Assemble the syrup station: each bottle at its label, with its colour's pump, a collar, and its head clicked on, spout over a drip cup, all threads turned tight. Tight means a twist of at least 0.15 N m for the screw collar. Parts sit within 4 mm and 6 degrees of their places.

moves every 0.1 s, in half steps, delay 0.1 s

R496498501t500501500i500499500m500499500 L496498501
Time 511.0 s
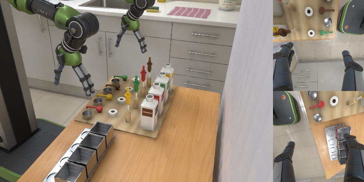C529 R442603455500600500590500456126t500425646i512574647m488574647e385517483 L491603554500600500410500544126t500575645i512426647m488426647e434517582

R497500503499498498500t500509500i500491500m500491500 L491504505
R495504504501492496500t500512500i500488500m500488500 L484514509
R493512504500484492500t500511500i500489500m500489500 L466532518
R489520505499472488500t500510499i500490499m500490499 L446554528
R484526509499464484500t500511500i500489500m500489500 L424572539
R481526512499458484500t500511500i500489500m500489500 L409582546
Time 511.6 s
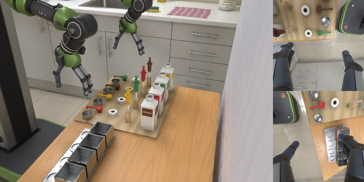C529 R442605455503600500593497463104t500439646i512560647m488560647e382520485 L487608556500600500410500544126t500575645i512426647m488426647e430521584

R475526514499454484500t500512500i500488500m500488500 L400582550
R472524512497452484500t500511500i500489500m500489500 L394580552
R467522514498452486500t500511500i500489500m500489500 L391576555
R465518515497450488500t500511500i500488500m500488500 L387572556
R461514516495450491500t500512500i500489500m500489500 L385566557
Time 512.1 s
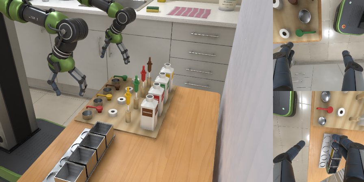C529 R438611458514599503599486493070t500456646i512543647m488543647e371529491 L468624566500600500410500544126t500575645i512426647m488426647e412534593

R456512515495450491500t500509499i500493499m500493499 L382560558
R453508516494450493500t500503500i500497500m500497500 L380552558
R448504515494450495500t500508498i500494499m500494499 L376546562
R446500516493450498500t500516496i500487498m500487498 L374538562
R441498513494450500500t500505499i500496499m500496499 L374532562
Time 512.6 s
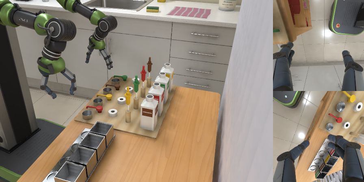C529 R429613461519598506594481528048t500468645i512532646m488532646e358537498 L445637577500600500410500544126t500575645i512426647m488426647e391542604

R439494514492450502500t500494502i500503501m500503501 L373524563
R437492512493450504500 L371518563
R433488512492450507500 L371510563
R430484510492450507500t500498500 L369504564
R425480508490452509500 L371496563
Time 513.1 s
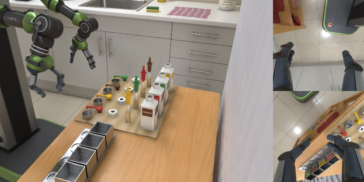C529 R418612463515599507579484560046t500468646i512531647m488531647e345542504 L419642590500600500410500544126t500575645i512426647m488426647e367544615

R425476508489452512500 L371488563
R424472506489454514500 L374480560
R426470503487456514500 L381476556
R436472502489462514500 L401476546
R449476503493472511500 L425478537
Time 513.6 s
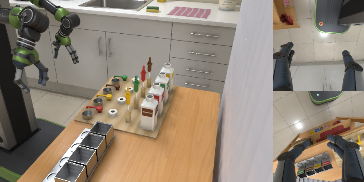C529 R404608465506600504558493581046t500468645i512531647m488531647e330544511 L396640601500600500410500544126t500575645i512426647m488426647e344538626

R467484501496482507500 L452484522
hold
hold
L498500501
hold
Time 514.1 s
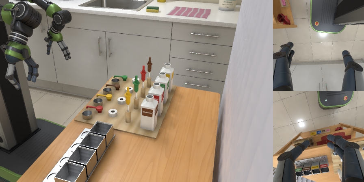C529 R396604465500600500544500590046t500468645i512531647m488531647e324544513 L384637607500600500410500544126t500575645i512426647m488426647e335533631

hold
hold
hold
hold
B501500501
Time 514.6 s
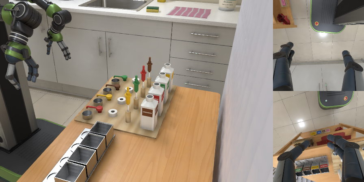C529 R396604465500600501544500590046t500468645i512531647m488531647e324544513 L384637607500600500410500544126t500575645i512426647m488426647e335533631

B508502504
B521505511
B535508518
B545511524
L512502499 B551513526
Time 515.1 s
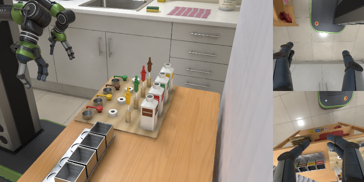C529 R409604465501600500540499591046t500468645i512531647m488531647e334544511 L391636607501600500409501541126t500575645i512426647m488426647e341533629

B552513527
R499498502 B549512526
B541510522
B530507516
B516504509
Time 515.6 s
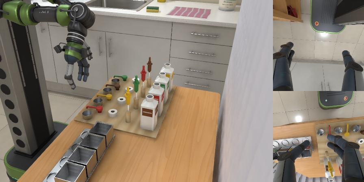C529 R446605467499600500532500595046t500468645i512531647m488531647e366544506 L416637607499600500405499532126t500575645i512426647m488426647e362533624

hold
hold
hold
hold
hold
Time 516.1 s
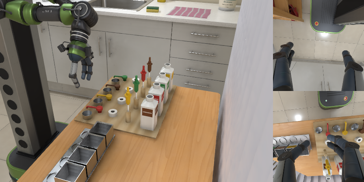C529 R447604468500600500531500595046t500468645i512531647m488531647e370544506 L416637608500600500405500531126t500575645i512426647m488426647e365533624

hold
hold
hold
hold
hold
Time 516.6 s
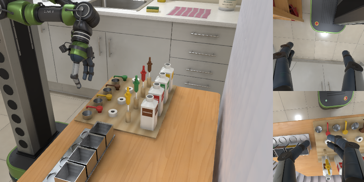C529 R449604468500600501531500595046t500468645i512531647m488531647e371544506 L417637608500600500405500531126t500575645i512426647m488426647e365533624

hold
hold
hold
hold
hold
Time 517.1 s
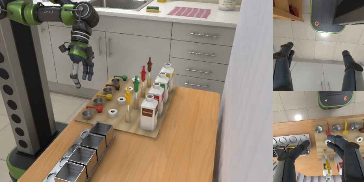C529 R449604468500600500531500595046t500468645i512531647m488531647e371544506 L417637608500600500405500531126t500575645i512426647m488426647e365533624

R498506501e500508500 L498506501e500508500
R498520501e500520500 L498520501e500520500
R498538501e500536500 L500538500e500538500
R500554500e500548500 L500554500e504550499
R500564500e502554499 L500564500e506558498
R500562500e502556499 L500564500e504558499
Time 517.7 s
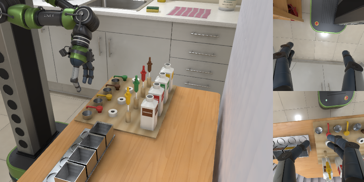C529 R448609468500600500531500595046t500468645i512531647m488531647e371549506 L417642608500600500405500531126t500575645i512426647m488426647e365538624

R500560500e500556500 L498562501e502558499
R500556500e500556500 L498556501e500556500
R498556501e500556500 L498556501e500556500
R498554501e500556500 L498554501e500556500
R498554501e500556500 L498554501e500556500
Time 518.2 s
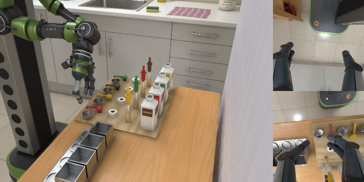C529 R449622468500600501531500595046t500468645i512531647m488531647e371560506 L417654608500600500405500531126t500575645i512426647m488426647e366550623

R500552500e500556500 L500554500e500556500
R500546500e500556500 L500546500e496554501
R500534500e500548500 L500534500e494544502
hold
R498506501
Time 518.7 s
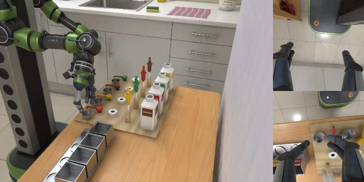C529 R449632468500600500531500595046t500468645i512531647m488531647e371571506 L417664608500600500405500531126t500575645i512426647m488426647e365560624

hold
hold
hold
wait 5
R500504500500496500500
R502508499500494500500
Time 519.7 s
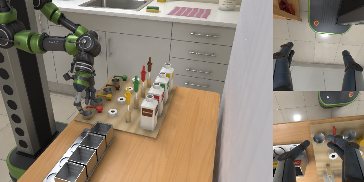C529 R449633468500600500531500595046t500468645i512531647m488531647e371573506 L417665608500600500405500531126t500575645i512426647m488426647e365562624

R502514499500488500500
R504520501499486498500
R504528501499488498500
R502536501
R500538500500496500500
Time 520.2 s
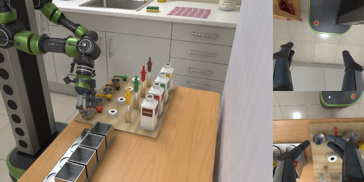C529 R449637468500600500524500597046t500468645i512531647m488531647e370573506 L417665608500600500405500531126t500575645i512426647m488426647e365562624

R500532500
R498522501
hold
R498504501
hold
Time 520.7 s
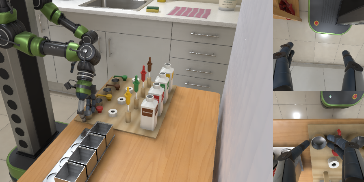C529 R449642468500600500523500597046t500468645i512531647m488531647e371573506 L417665608500600500405500531126t500575645i512426647m488426647e365562624

hold
R500500500t500505500i500495500m500495500
R500502500
Rt500505500i500495500m500495500
Rt500505500i500495500m500495500
Rt500502499i500498499m500498499
R500496500t500507499i500495499m500495499
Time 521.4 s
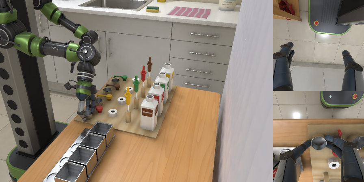C529 R449642468500600500523500597036t500473646i512526647m488526647e371573506 L417665608500600500405500531126t500575645i512426647m488426647e365562624

R499486498t500511497i500491498m500492498
R498476494t500513496i500490497m500490497
R494472481t500513496i500489497m500489497
R491472461
R488476431500502500500
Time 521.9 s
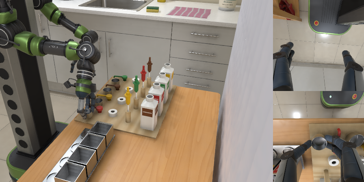C529 R449640467500600500523500597032t500476645i512524646m488524646e371573506 L417665608500600500405500531126t500575645i512426647m488426647e365562624

R486480404500504500500
R482482382
R481482372500504500500
R477480367498504501500
R479480364498506501500
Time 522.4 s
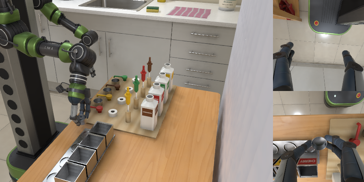C529 R447635448500600501524499597031t500476645i512524646m488524646e375573504 L417665608500600500405500531126t500575645i512426647m488426647e365562624

R479480364
R479480366500504500500
R479480364498504501500
R479480364498504501500
R477478367498504501500
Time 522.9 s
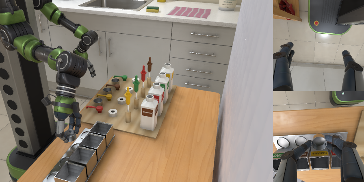C529 R443632421500600502527498596031t500476645i512524646m488524646e384571495 L417665607500600500405500531126t500575645i512426647m488426647e365562624

R478478369499504498500
R479480381499504498500
R482486397
R488502424498502501500
R492520450498502501500
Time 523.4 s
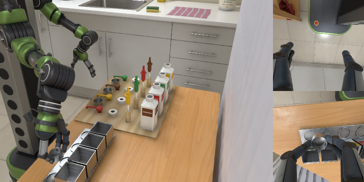C529 R439628396501600502530498595031t500476645i512524646m488524646e392567480 L417665607500600500405500531126t500575645i512426647m488426647e365562624

R494532473
R496536487
R496524495
R498514501
hold
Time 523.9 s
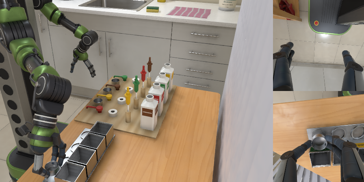C529 R438634389500600502531498595031t500476645i512524646m488524646e394564474 L417665607500600500405500531126t500575645i512426647m488426647e365562624

R499500502
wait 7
R499496502
hold
hold
R499496502
hold
hold
R499498502
R499504502
R499512502
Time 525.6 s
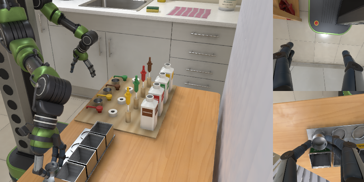C529 R438634389500600501531499595031t500476645i512524646m488524646e394565475 L417665607500600500405500531126t500575645i512426647m488426647e365562624

R500522500
R500528500502500499500
R500532500
R500528500
R498520501
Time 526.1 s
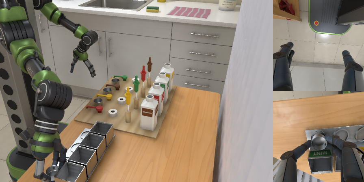C529 R438639389500600502531498595031t500476645i512524646m488524646e395564473 L417665607500600500405500531126t500575645i512426647m488426647e365562624

R499512502
R499504502
hold
hold
R499500502t500509498i500492498m500492498
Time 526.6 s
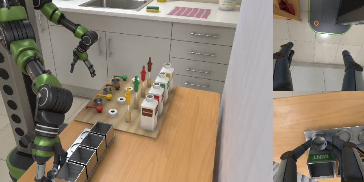C529 R438642389501600502531498595031t500476645i512524646m488524646e395563472 L417665607500600500405500531126t500575645i512426647m488426647e365562624

Rt500503499i500497499m500497499
Rt500499500i500501500m500501500
R499496502t500498500i500502500m500502500
R499484502t500498500i500504500m500504500
R499468502t500497500i500505500m500505500
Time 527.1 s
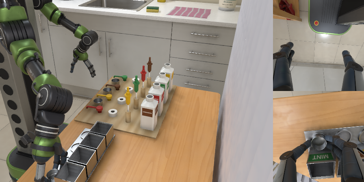C529 R438642389501600503531497595035t500473645i512525646m488525646e395564473 L417665607500600500405500531126t500575645i512426647m488426647e365562624

R500444508498498499500t500495500i500505500m500505500
R502430520500494500500
R507436546500488500500
R511454572500480500500
R518476603500472500500
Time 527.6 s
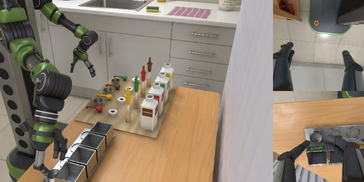C529 R439631392501600502527498596046t500468645i512531646m488531646e393566477 L417665607500600500405500531126t500575645i512426647m488426647e365562624

R522492623500464500500
R524500637500460500500
R525504641499458498500
R525504643499458498500
R525504643499460498500
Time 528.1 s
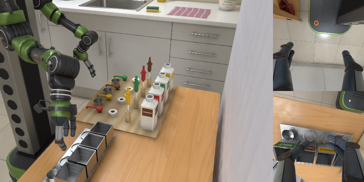C529 R443630415500600501505499600046t500468645i512531646m488531646e384571494 L417665607500600500405500531126t500575645i512426647m488426647e365562624

R523506643500460500500
R523506643500460500500
R523506641500458500500
R525506641502458499500
R525506641502458499500
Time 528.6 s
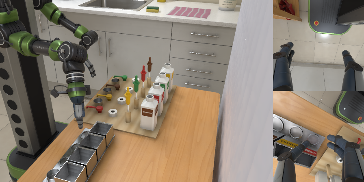C529 R449631446500600500474500597046t500468645i512531646m488531646e371573506 L417665608500600500405500531126t500575645i512426647m488426647e365562624

R525506643502458499500
R525506643502458499500
R525506641502460499500
R525506634502462499500
R522506625502464499500
